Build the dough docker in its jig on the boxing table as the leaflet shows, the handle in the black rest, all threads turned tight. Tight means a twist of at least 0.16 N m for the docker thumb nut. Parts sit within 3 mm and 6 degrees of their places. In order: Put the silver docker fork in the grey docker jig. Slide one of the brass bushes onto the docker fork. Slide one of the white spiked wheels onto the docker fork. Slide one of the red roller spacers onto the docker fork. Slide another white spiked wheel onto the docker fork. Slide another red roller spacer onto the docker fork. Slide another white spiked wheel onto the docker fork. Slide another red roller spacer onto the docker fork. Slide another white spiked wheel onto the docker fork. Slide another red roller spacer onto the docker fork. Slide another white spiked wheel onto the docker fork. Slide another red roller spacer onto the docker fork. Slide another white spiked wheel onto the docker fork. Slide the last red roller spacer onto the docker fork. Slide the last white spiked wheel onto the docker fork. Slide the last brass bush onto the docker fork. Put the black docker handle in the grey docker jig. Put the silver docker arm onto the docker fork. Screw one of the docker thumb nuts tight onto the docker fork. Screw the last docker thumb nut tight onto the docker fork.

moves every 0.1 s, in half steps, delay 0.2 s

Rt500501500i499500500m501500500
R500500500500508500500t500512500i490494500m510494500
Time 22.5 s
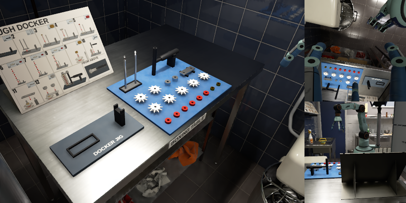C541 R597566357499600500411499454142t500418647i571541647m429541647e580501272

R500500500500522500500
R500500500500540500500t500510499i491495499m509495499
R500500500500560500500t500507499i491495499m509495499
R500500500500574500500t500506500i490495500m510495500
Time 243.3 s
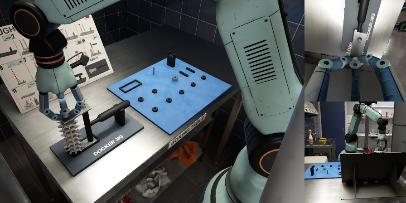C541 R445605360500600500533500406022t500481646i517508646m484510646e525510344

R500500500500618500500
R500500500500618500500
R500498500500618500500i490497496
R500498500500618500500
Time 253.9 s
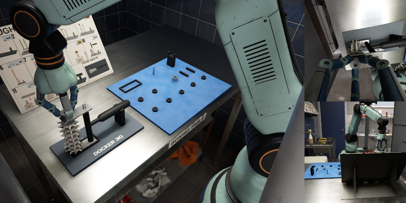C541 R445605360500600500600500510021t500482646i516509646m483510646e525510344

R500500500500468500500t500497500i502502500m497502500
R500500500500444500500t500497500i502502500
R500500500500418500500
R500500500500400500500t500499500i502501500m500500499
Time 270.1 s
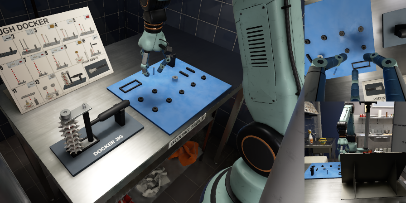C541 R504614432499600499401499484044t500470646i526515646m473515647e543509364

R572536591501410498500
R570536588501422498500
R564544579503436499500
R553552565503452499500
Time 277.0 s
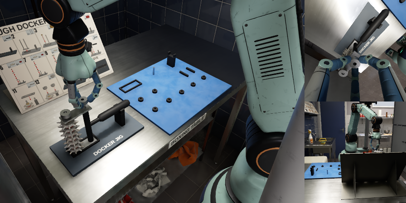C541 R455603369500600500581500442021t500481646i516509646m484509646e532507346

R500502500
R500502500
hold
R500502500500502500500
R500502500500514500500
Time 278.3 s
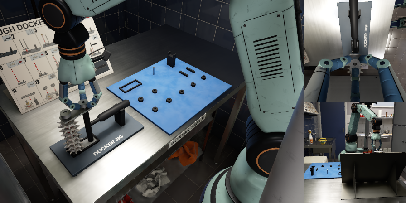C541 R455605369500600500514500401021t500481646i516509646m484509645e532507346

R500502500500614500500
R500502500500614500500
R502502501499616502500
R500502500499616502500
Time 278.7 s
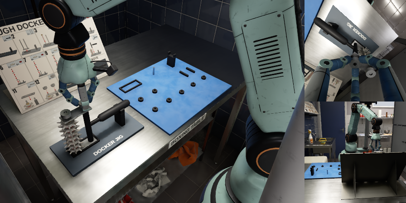C541 R455605369500600501434500425021t500481646i516509646m484509645e532507346

R500502500497616501500
R499502502498614499500
R499502502500614500500
R500502500500618500500
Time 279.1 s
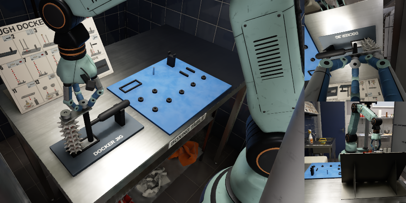C541 R455605369500600500400500503021t500482646i516509646m484509645e532507346

R501502498499616502500i491495496m508492495
R500502500500616500500
R500502500500616500500
R500502500502614501500
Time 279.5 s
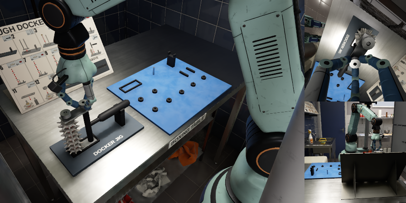C541 R455605369500600500437500578021t500482646i516509646m484509645e532507346

R501502498502616501500
R501502498500616500500
R500502500499614502500
R500502500499616502500
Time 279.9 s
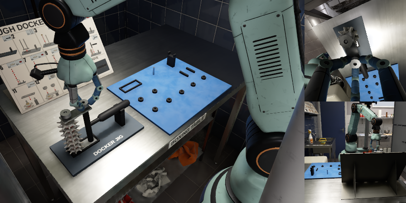C541 R455605369500600500519500598021t500482646i516509646m484509645e532507346

R500502500500616500500
R498502499500616500500
R498502499500608500500
R500500500500566500500
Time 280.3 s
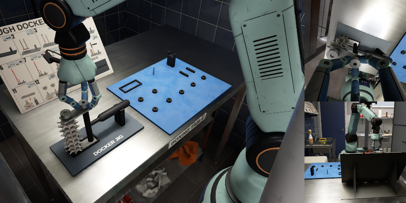C541 R455605369500600500587500549021t500482646i516509646m484509645e532507346

R500502500500524500500t500509495m507491495
hold
hold
R498498499501494498500t500507497i493496497m506494497
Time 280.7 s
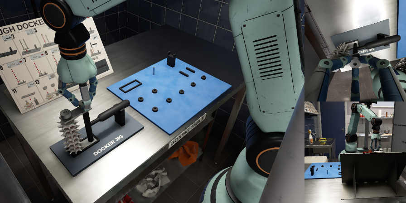C541 R455605369500600499600500499021t500482646i516509646m484509645e532507346

R498496499501488498500t500503499i498499499m502498499
R500496500500468500500t500499500i501500500m499501500
R500496500500444500500t500497500i503501500m498502500
R500498500500418500500
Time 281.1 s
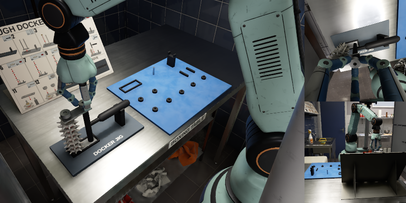C541 R455605369500600500600500503022t500481645i516510646m483509646e532507346

R500500500500400500500
R500500500500392500500
R500500500500390500500t500499500i502501500m499501500
R500500500500390500500t500499501m498501501
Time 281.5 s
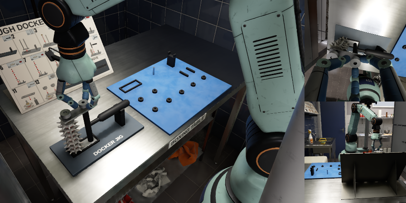C541 R455604369500600500582500557027t500478646i518511646m482511646e532507346

R500500500500390500500t500498501
R500500500498390499500
R500500500498390499500
R500500500500390500500
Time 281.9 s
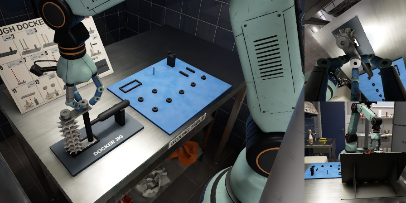C541 R455604369500600500513500599030t500477646i520512646m480511646e532507346

R500500500500390500500
R500500500501390498500
R500500500501390498500
R500500500500390500500
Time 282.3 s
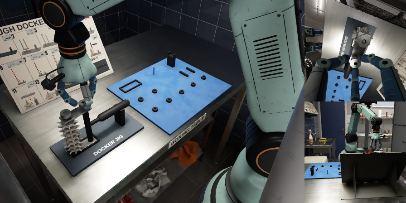C541 R455604369500600500436500577031t500476646i520512646m480512647e532507346

R500500500500390500500
R500500500500390500500
R500500500500390500500
R500500500500392500500
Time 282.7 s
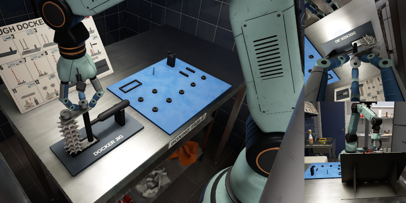C541 R455604369500600500400500505031t500476646i520512646m480512647e532507346

R500500500501390498500
R500500500501390498500
R500500500500390500500
R500500500500390500500
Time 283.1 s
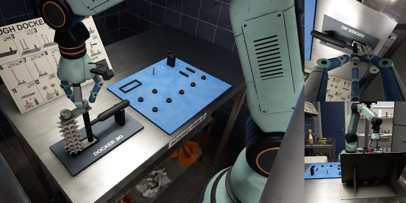C541 R455604369500600500429500430031t500476646i520512646m480512647e532507346

R500500500500390500500
R500500500500392500500
R500500500501390498500
R500500500501390498500
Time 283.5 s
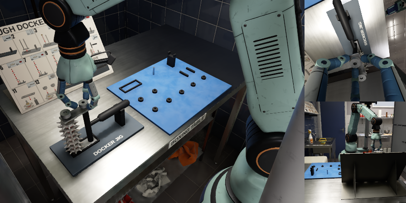C541 R455604369500600500503500400031t500476646i520512646m480512647e532507346

R500500500500398500500
R500500500500436500500
R500500500500478500500
hold
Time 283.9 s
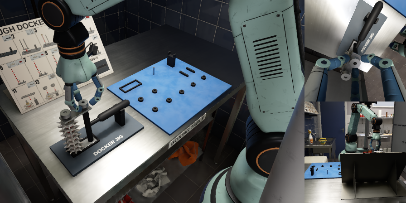C541 R455604369500600500575500434031t500476646i520512646m480512647e532507346

hold
R500502500500506500500t500505500i497498500m504498500
R500504500500512500500
R500504500500514500500t500505500i497498501m504498500
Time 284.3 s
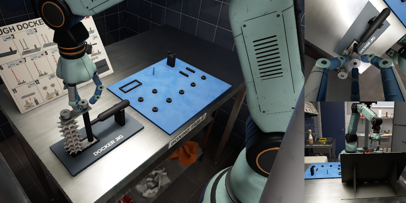C541 R455604369500600500581500441031t500476646i520512646m480512647e532507346

R500502500500518500500i497498500
R501502498500536500500t500503499i497498499m504497498
R500502500500558500500t500506497i493496496m508495496
R500500500500584500500t500508496i490495495m510493495
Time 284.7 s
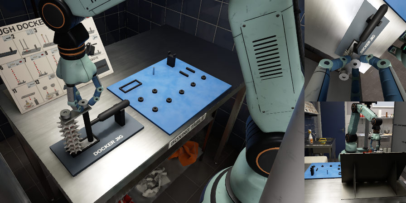C541 R455605369500600500574500433023t500481647i518510647m483510647e532507346

R500500500500606500500i491496495m509493495
R502500501500616500500
R502500501500616500500
R500500500500618500500m508492495
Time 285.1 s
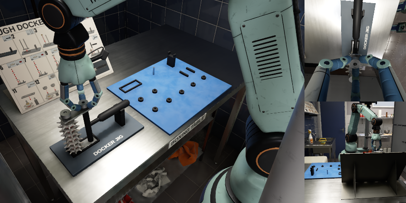C541 R455605369500600500523500403021t500481646i516509646m485510646e532507346

R500500500500618500500
R500498500500616500500
R500498500500618500500
R500500500502618501500
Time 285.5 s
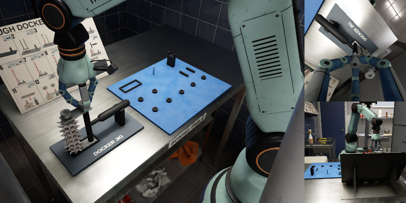C541 R455605369500600500440500420021t500481646i516509645m485510646e531507346

R500500500502618501500
R501498498499616502500
R500500500499618502500
R500500500499618502500i493495497
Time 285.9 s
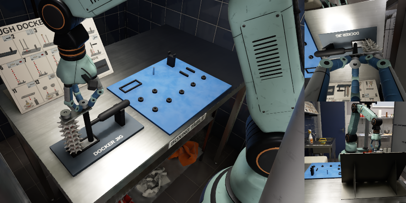C541 R455605369500600501400500496021t500481646i516509645m484509646e532507346

R500498500500616500500
R500500500500618500500
R500500500500618500500
R501500498499618502500
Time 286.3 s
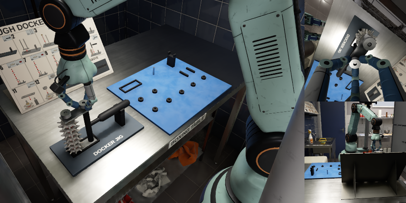C541 R455605369500600500434500575021t500481646i516509646m484509646e532507346

R501500498501616503500
R500500500500618500500
R498500499500618500500m507492496
R498500499500618500500
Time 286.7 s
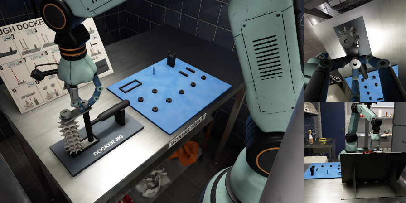C541 R455605369500600500517500599021t500481646i516509646m485509646e532507346

R498500499500616500500
R500500500500618500500
R500500500502608501500
R498500499502570501500
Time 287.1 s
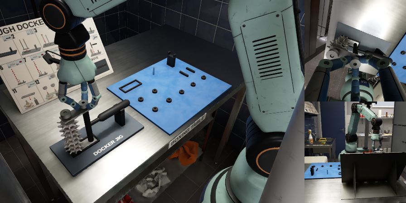C541 R455605369500600500587500549021t500481646i516509646m484509646e532507346

R498500499500526500500
hold
hold
R500496500500496500500t500504498i496498498m504495498
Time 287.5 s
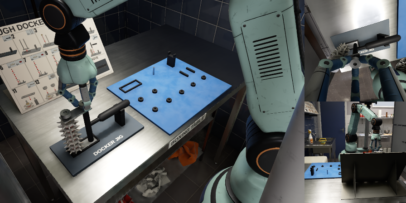C541 R455605369500600500600500499021t500481646i516509646m484509646e532507346

R500494500500488500500t500499500i499500500m501500500
R500494500500468500500t500498500i502501500m498501500
R500496500500444500500t500497500i503501500m497502500
R500498500500418500500
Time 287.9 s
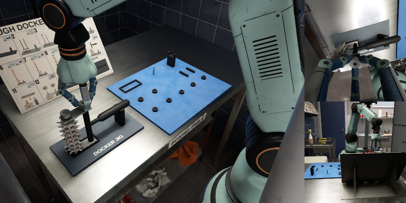C541 R455605369500600500600500503022t500480646i516510646m484509647e532507346

R500500500500400500500m498501500
R500500500500392500500t500499500i501501500m498501500
R500500500500390500500t500499500i501501500
R500500500500390500500i501501500
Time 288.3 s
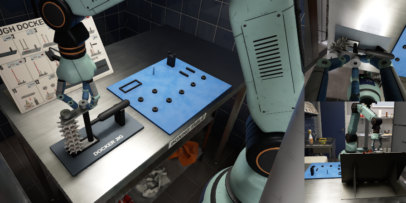C541 R455604369500600500582500557028t500477646i519511646m481511646e532507346

R500500500501390498500t500499500
R500500500501390498500
R500502500500390500500i501500500
R500502500498390499500
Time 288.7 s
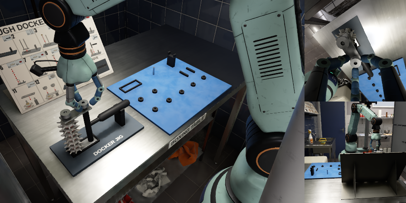C541 R455604369500600500514500599031t500476646i520512646m480512646e532507346

R500500500498390499500m499500500
R500500500500390500500
R500500500500392500500
R500500500500390500500
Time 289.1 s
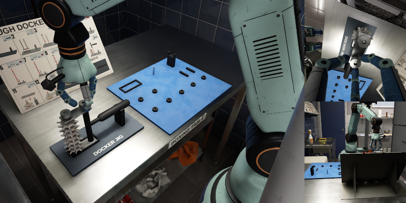C541 R455604369500600500436500577032t500476646i521512646m479512646e532507346

R500500500500390500500
R500500500501392498500
R500500500501390498500
R500500500500388500500
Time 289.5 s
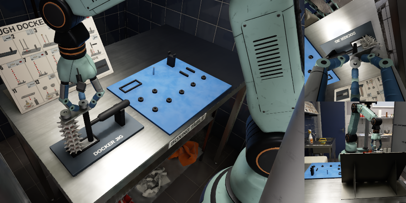C541 R455604369500600500400500505032t500476646i521512646m479512647e532507346

R500500500500390500500
R500500500500390500500
R500500500500392500500
R500500500500390500500
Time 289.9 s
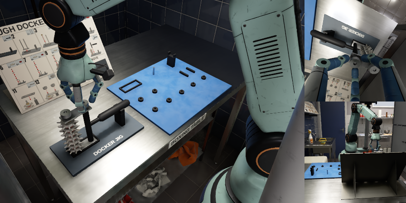C541 R455604369500600500429500429032t500476646i521512646m479512647e532507346

R500500500501390498500
R500500500501390498500
R500500500500390500500
R500500500500392500500
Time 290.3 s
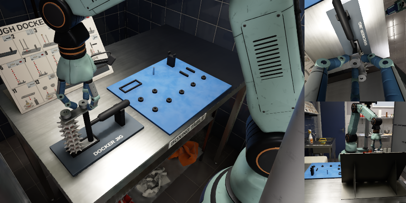C541 R455604369500600500504500400032t500476646i521512646m479512647e532507346

R500500500500396500500
R500500500500436500500
hold
R500500500500496500500
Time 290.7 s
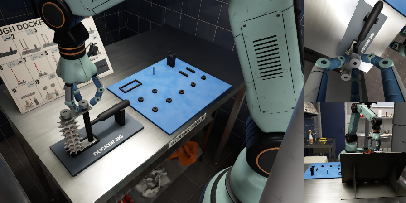C541 R455604369500600500575500434032t500476646i521512646m479512647e532507346

hold
hold
R500502500500508500500t500504500i496498500m504498500
R500504500500512500500
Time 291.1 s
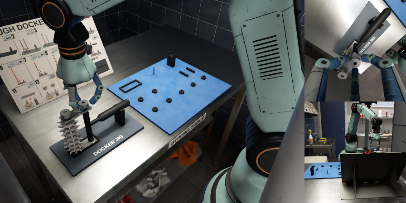C541 R455604369500600500581500442032t500476646i521512646m479512647e532507346

R500502500500514500500t500504500m504498500
R500500500500518500500m502499500
R500500500500536500500t500503499i496498498m504498498
R500500500500558500500t500504498i494497497m506497497
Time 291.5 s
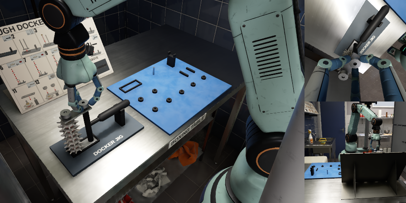C541 R455605369500600500577500436025t500480646i518510646m482510647e532507346

R500500500500584500500m505496497
R500500500500606500500t500505498i494497498m505495497
R500500500500616500500m506494497
R500500500500618500500t500506497i493496497m507494496
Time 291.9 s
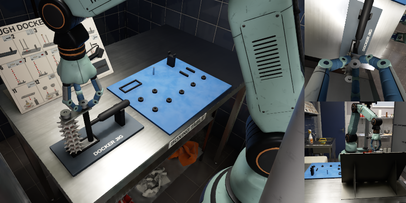C541 R455605369500600500544500410022t500481646i517509645m484510646e532507346

R500500500500616500500t500507497i492495496m508493496
R502500501502618501500
R502500501502618501500
R501500498499618502500
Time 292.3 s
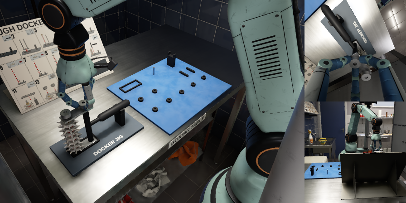C541 R455605369500600500459500409021t500481646i516509645m484510646e531507346

R500500500499618502500
R500500500500618500500
R500500500500618500500
R500500500499618502500
